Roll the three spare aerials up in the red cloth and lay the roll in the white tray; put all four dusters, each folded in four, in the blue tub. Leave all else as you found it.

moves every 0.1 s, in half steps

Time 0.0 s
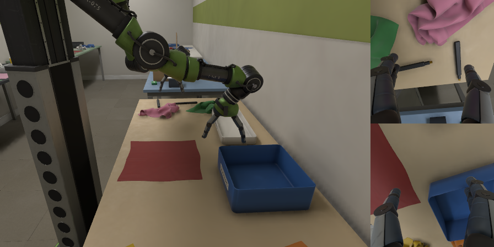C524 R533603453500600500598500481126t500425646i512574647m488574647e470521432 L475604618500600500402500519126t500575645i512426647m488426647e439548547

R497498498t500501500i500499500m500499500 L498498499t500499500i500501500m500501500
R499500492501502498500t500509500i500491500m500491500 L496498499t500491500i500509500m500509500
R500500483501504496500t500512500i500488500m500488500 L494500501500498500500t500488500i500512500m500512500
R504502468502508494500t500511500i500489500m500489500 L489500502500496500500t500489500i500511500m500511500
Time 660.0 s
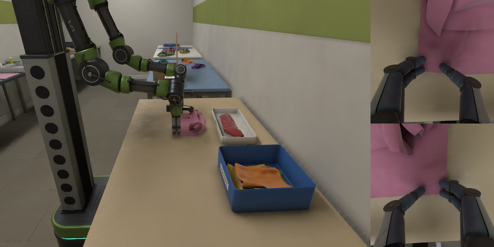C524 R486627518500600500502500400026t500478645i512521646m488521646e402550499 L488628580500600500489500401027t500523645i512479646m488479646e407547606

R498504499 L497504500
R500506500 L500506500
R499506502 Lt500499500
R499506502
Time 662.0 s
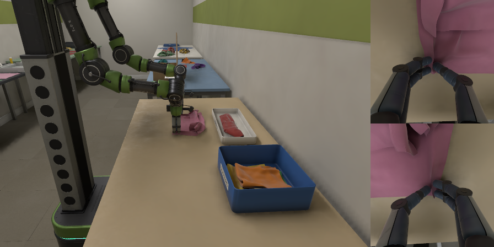C524 R486628520500600500502500400003t500489646i512509647m488509647e403550499 L488628578500600500489500401001t500510646i512491647m488492647e408547605

Rt500506500i500495500m500495500 Lt500495500i500505500m500505500
Rt500506499i500495500m500495500 L496504499t500499500i500506500m500505500
R497504500t500502499i500495500m500495500 Lt500500499i500507499m500506499
Ri500494500m500494500 Lt500500499i500503499m500507499
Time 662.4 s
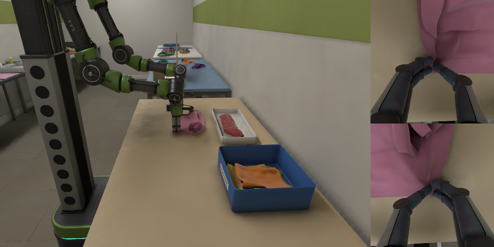C524 R486628520500600500502500400000t500490647i512506647m488506647e403550499 L488628578501600500489500401000t500511646i512494648m488495647e408547605

Rt500509497i500495498m500495498 Lt500487494i500509495m500509495
Rt500520490i500488493m500488493 Lt500476488i500516491m500515491
Rt500530483i500480489m500480489 Lt500469482i500522488m500521488
Rt500531481i500479488m500478488 L497502500t500472483i500520489m500521488
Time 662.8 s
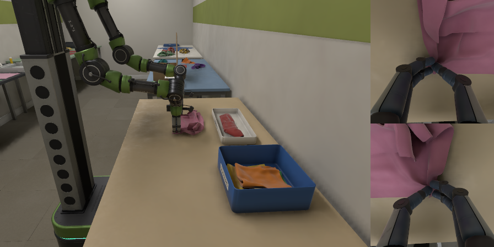C524 R486628520500600500502500400000t500492646i512503646m488505646e402550499 L488628578500600500489500401000t500507645i512497646m488496646e408547605

hold
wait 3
R497486500 L497484500500498500500
R497468500500500497500 L497468500501496498500
R499450502 L494450501500494497500
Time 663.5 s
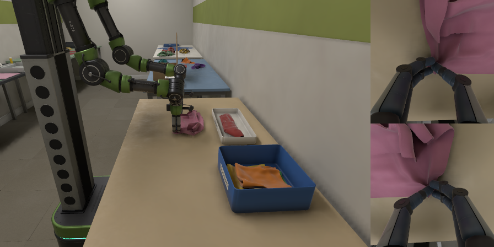C524 R486626520500600500502500400000t500494645i512503646m488505646e402550499 L488626578500600500490500401000t500506645i512497645m488496646e407547605

R496440502501502496500 L494440501501492496500
R496434502 L492434501501492496500
R496428502501502496500 L493430502501492496500
R496426502499502494500 L492426501499492494500
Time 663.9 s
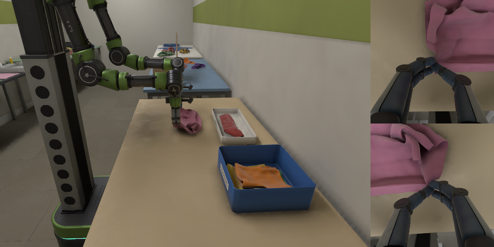C524 R486616520503600500501500400000t500494645i512503646m488505646e398551499 L487616578503600500494501400000t500506645i512497645m488496646e402549605

R494422501499502492500 L492422501499492492500
R492420501500504490500 L486418502500490490500
R488416503501504488500 L482418501500490490500
R484414505501504488500 L478414503501490488500
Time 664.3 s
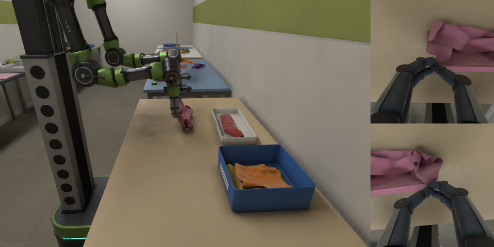C524 R485603521508600500499500400000t500494645i512503646m488505646e394552499 L486603578508600500499500400000t500506645i512497645m488496646e396551606

R482412504500504487500 L475414504501490488500
R479414504500504487500 L474412505500490487500
R478414503500504487500 L472412504500490487500
R476414505500504487500 L469414504500490487500
